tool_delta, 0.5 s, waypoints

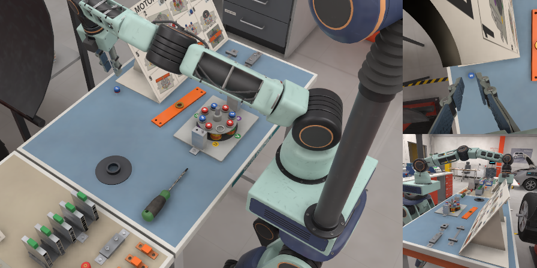R -273 932 1115, 11 98 19, 88 0 -48, 30. Base. Camera 1039, 1 75 67, 100 -1 0

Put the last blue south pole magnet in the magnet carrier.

R483500574500500500499 B500500500
